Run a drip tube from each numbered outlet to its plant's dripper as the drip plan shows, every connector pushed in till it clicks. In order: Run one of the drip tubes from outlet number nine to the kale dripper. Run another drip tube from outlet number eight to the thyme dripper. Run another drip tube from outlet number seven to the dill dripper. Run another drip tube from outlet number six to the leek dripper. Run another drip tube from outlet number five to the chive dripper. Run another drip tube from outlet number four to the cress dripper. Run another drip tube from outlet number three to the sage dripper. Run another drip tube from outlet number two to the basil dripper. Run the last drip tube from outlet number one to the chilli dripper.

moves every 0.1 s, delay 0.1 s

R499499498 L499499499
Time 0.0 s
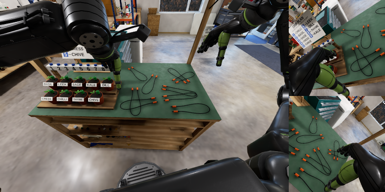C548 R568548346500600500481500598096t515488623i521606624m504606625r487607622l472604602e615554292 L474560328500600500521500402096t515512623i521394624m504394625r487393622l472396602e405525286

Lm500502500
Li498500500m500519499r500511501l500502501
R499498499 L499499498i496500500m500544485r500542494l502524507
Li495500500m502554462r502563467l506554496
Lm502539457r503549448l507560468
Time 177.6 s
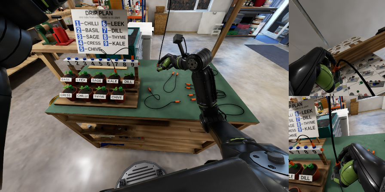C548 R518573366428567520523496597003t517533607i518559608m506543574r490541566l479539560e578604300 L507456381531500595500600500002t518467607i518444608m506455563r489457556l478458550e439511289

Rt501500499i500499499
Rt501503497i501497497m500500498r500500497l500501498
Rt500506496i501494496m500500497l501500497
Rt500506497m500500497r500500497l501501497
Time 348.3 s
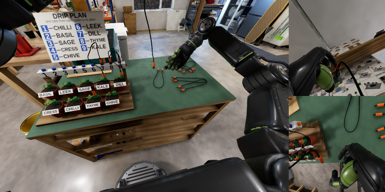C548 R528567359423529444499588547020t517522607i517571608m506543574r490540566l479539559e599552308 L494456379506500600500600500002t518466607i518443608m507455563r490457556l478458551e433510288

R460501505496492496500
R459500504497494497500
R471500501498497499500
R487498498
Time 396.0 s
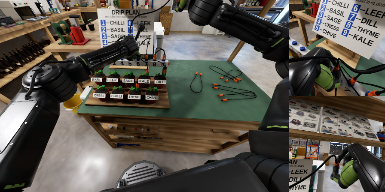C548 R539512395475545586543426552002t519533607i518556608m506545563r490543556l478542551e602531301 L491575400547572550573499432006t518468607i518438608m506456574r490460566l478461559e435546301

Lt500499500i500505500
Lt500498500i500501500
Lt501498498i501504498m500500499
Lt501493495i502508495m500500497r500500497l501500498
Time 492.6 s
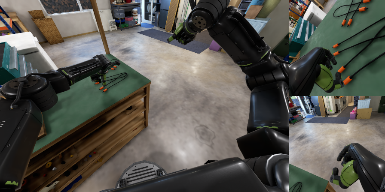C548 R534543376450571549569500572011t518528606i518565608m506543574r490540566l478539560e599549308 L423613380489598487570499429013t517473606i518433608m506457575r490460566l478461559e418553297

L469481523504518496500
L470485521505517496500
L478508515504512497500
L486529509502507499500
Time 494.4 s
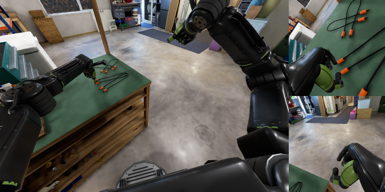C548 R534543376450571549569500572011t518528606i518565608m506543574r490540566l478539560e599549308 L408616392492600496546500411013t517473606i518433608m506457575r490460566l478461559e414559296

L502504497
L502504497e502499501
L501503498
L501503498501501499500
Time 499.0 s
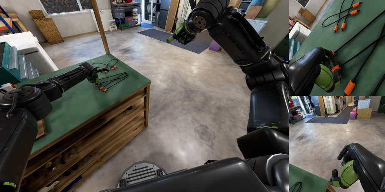C548 R534543376450571549569500572019t517523607i517570608m506544574r490540566l478539560e599549308 L411623389492600497546501411000t517464605i523444607m506456569r490460561l479460555e411561294

L505469500513501506500i496512493m500500497r500499497l500499498
L506471500515500507500t505486494i498513492m500500497l500500498
L507473501516499508500m500500497r500499498l500499498
L507474502517500509500e494489496
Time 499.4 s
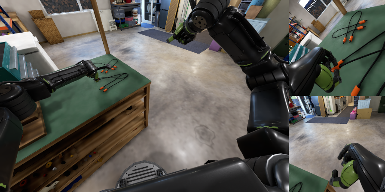C548 R534543376450571549569500572019t517523606i517571608m506544574r490540566l478539560e600549308 L414610391481596519544526414000t516464605i519443608m506456564r490459557l479459552e403554290

L507473502517500509500m500499499r500499499l500499499
L507472501517500508500
L507472501516500508500
L506471502517500509500m500499499r499499499
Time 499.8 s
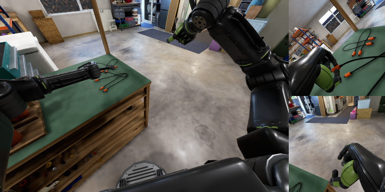C548 R534543376450571549569500572019t517523606i517571608m506544574r490540566l478539560e599549308 L416599392470587540539550423000t517464605i519443608m506456563r490458557l478458551e401552289

R496500498500499500500 L507470502517500509500
R484503497500496500500 L507470502517500508500e504495502
R473505497500493500500 L507467502517500508500
R468506497500492500500 L506464501517500509500
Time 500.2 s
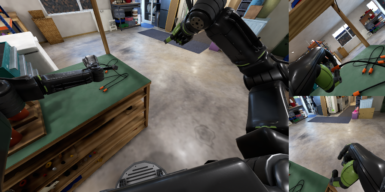C548 R528544375447572545565500576019t517523606i517571608m506544574r490540566l478539560e596550310 L419582395459566563530575441000t517464605i519443608m506455562r490458556l478458551e402549289

R468506496501493500500 L505458500517501508500
R468507496501493500500e487502508 L505453498515502507500e500487499
R469507496500492500500 L505449495513502506500e498483497
R470507496500492500500 L504446493510503504500e495481494
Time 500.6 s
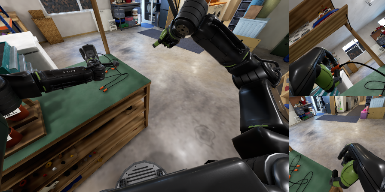C548 R515547374443571540557500582019t517523606i517571608m506544574r490540566l478539560e592551313 L422565395455547576521588457000t517464605i519443608m506455562r490458556l478458551e402547289

R469507496500492501500 L503446492508504503500e493479491
R468506496500492501500 L503446491506504502500e493478490
R469506497500492500500 L503446491506504501500e494479490
R469507497500493500500 L503445491506505502500e495480490
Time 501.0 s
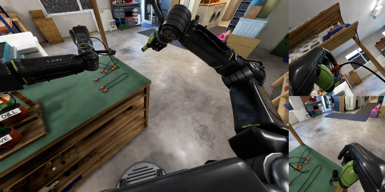C548 R501551373438571533547500588019t517523606i517571608m506544574r490540566l478539560e585553317 L424541392458537583515593467000t517464605i519443608m506455562r490458556l478458551e399537285

R469507496500493500500 L503445491506504502500e496480489
R469507496501492500500 L503445491506504501500e497481490
R470507496501492500500 L504445490506505502500e498481490
R470507497500492501500 L503446490506504502500e499482490
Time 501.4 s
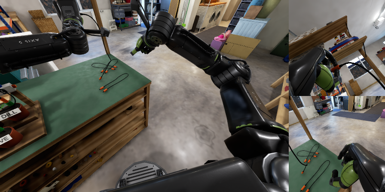C548 R488555372435571525536500593019t517523606i517571608m506544574r490540566l478539560e578554320 L425517389462528588511596474000t517464605i519443608m506455562r490458556l478458551e397528281

R470506497500492501500 L503446491506504502500e501483492
R470506497500493500500 L503445491506504502500e502484492
R473506497500494500500 L504445491506504501500e504484493
R485503497 L504446491506505501500e505484494
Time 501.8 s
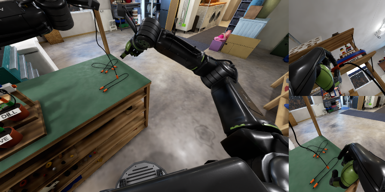C548 R474558371432571517525500597019t517523606i517571608m506544574r490540566l478539560e569555322 L426493386467519592507598482000t517464605i519443608m506455562r490458556l478458551e397520276

R497499498501499501500 L504445490506505502500e506484494
L505445490506504502500e508485495
R502499499 L505445491506504502500e510485497
R501499499500500500500 L504445491506504502500t505486494i503514491r500499500e512485498
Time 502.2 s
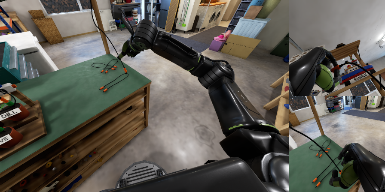C548 R472558371431571517523500597019t517523606i517571608m506544574r490540566l478539560e567556323 L428469382473511596504599490000t517464605i519443608m506455562r490458556l478458551e400512273

L504447491506504502500e514485498
L504446491506505502500e517485499
L503452491505504501500
L502472493
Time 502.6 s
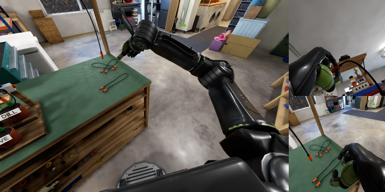C548 R472558371431571517523500597019t517523606i517571608m506544574r490540566l478539560e567556323 L430443379480501598500600499001t519464606i518443608m506455562r490457556l478458551e408504272

hold
L500499499501500500500
hold
Lt501486493
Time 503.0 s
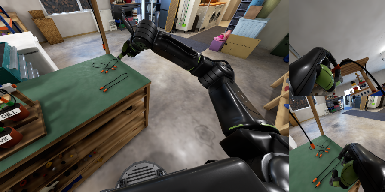C548 R472558371431571517523500597019t517523606i517571608m506544574r490540566l478539560e567556323 L430442378480500598500600500001t520464606i518443608m506455562r490457556l478458551e408503272

hold
hold
L501499498
hold
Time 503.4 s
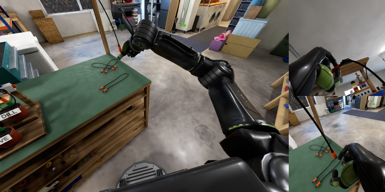C548 R472558371431571517523500597019t517523606i517571608m506544574r490540566l478539560e567556323 L430441378480500598500600500001t519464606i518443608m506455562r490457556l478458551e408503272

hold
hold
hold
hold
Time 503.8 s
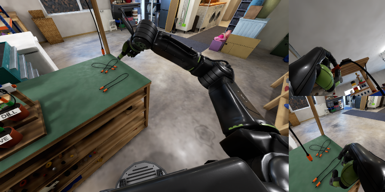C548 R472558371431571517523500597019t517523606i517571608m506544574r490540566l478539560e567556323 L430442378480500598501600500001t519464606i518443608m506455562r490457556l478458551e408503272

hold
hold
hold
hold
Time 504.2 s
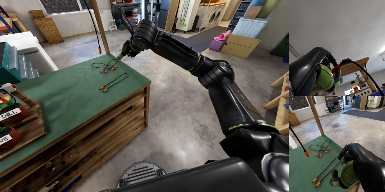C548 R472558371431571517523500597019t517523606i517571608m506544574r490540566l478539560e567556323 L430442378480500598501600500001t519464606i518443608m506455562r490457556l478458551e408503272

hold
hold
hold
hold
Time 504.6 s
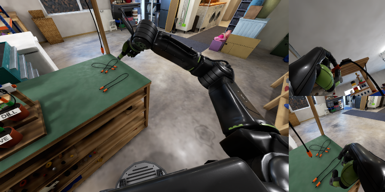C548 R472558371431571517523500597019t517523606i517571608m506544574r490540566l478539560e567556323 L430442378480500598501600500001t519464606i518443608m506455562r490457556l478458551e408503272

hold
hold
hold
hold
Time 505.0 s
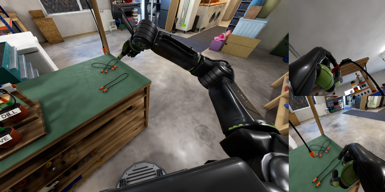C548 R472558371431571517523500597019t517523606i517571608m506544574r490540566l478539560e567556323 L430442378480500598500600500001t519464606i518443608m506455562r490457556l478458551e408503272

Lt501486493i503515490
hold
hold
hold
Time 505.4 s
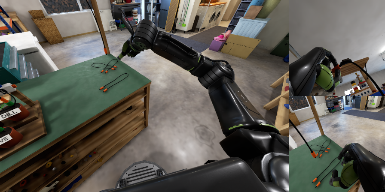C548 R472558371431571517523500597019t517523606i517571608m506544574r490540566l478539560e567556323 L430442378480500598500600500000t518464606i519443608m506455562r490457556l478458551e408503272

hold
hold
hold
hold
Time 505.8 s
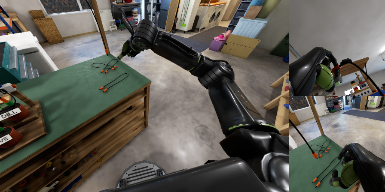C548 R472558371431571517523500597019t517523606i517571608m506544574r490540566l478539560e567556323 L430442378480500598500600500000t518464606i520443608m506455562r490457556l478458551e408503272

hold
hold
hold
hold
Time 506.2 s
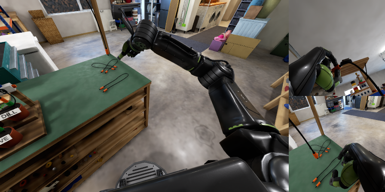C548 R472558371431571517523500597019t517523606i517571608m506544574r490540566l478539560e567556323 L430442378480500598500600500000t518464606i520443608m506455562r490457556l478458551e408503272

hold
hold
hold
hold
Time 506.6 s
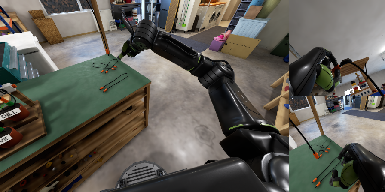C548 R472558371431571517523500597019t517523606i517571608m506544574r490540566l478539560e567556323 L430442378480500598500600500000t518464606i520443608m506455562r490457556l478458551e408503272

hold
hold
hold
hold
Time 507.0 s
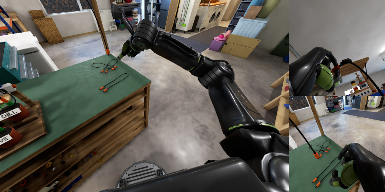C548 R472558371431571517523500597019t517523606i517571608m506544574r490540566l478539560e567556323 L430442378480500598500600500000t518464606i520443608m506455562r490457556l478458551e408503272

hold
R489499505503500503500
R478499512507499506500
R474500514509499507500
R476500512508500506500
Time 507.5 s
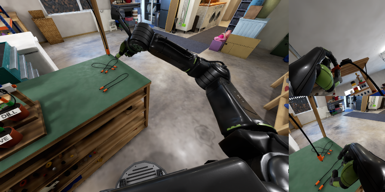C548 R467558374428567519523496597019t517523606i517571608m506544574r490540566l478539560e564558323 L430441378480500598500600500000t518464606i520443608m506455562r490457556l478458551e408503272

R485500507505500504500
hold
hold
hold
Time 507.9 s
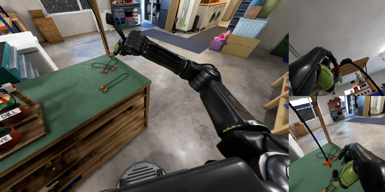C548 R460558378424561524522490597019t517523606i517571608m506544574r490540566l478539560e559561323 L430442378480500598501600500000t518464606i520443608m506455562r490457556l478458551e408503272

hold
hold
R491497501499500499500
R482496503498500497500
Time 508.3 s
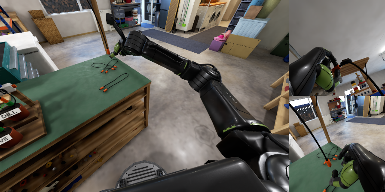C548 R460558378424561524523490597019t517523606i517571608m506544574r490540566l478539560e559561323 L430442378480500598501600500000t518464606i520443608m506455562r490457556l478458551e408503272

R482496502
R488497501
Lt503487494i502515489
R500498499
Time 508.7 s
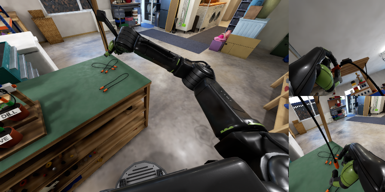C548 R453558379426563523522491597019t517523606i517571608m506544574r490540566l478539560e552558324 L430442378480500598501600500000t518464606i520443608m506455562r490457556l478458551e409503272

hold
R501499499
hold
Rt501505500i501495500
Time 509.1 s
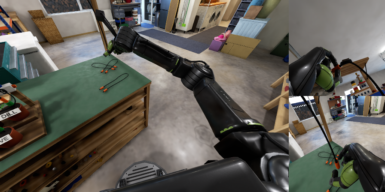C548 R453557379426563523522491597019t517523606i517571608m506544574r490540566l478539560e551558324 L430442378480500598501600500001t518465606i520443607m506455562r490457556l478458551e408503272

R500500499
R500501500i501495500
Rt500502500i500495500
Ri500495500
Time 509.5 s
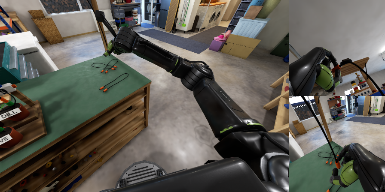C548 R452558379426563523522491597012t518527606i518566608m506544574r490540566l478539560e551559324 L430442378480500598501600500001t518465606i520443607m506455562r490457556l478458551e408503272

Rt500502500i500495500
Rt500503500i501495500
Rt500504500i501495500
Rt500504500i501495500
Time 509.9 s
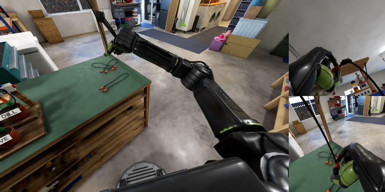C548 R452558380426563523522491597007t517530607i518560608m506544574r490540566l478539560e551559324 L430442378480500598501600500001t518465606i520443607m506455562r490457556l478458551e408503272

Rt500504500i500495500
Rt500500499i500499499
Rt501503497i501496497m500500498r500500499l501500498
Rt501506496i501494495m500500497r500500497
